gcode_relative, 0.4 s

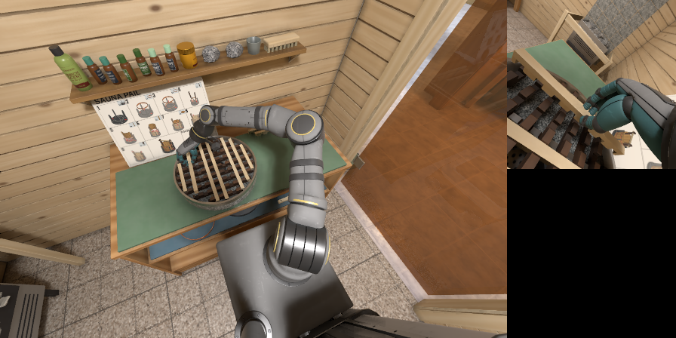R 501 197 117, -2 10 -100, 3 99 10, 8, tips 12 30 104, 19 50 105, 5 50 105. Base. Head -22 56. Camera 6 132 721, 51 -21 -83, -37 -93 0

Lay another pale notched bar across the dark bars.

G91 G1 X-0.5 Y3.5 Z-5.6 A0.0 B-0.1 C0.6 S0.0
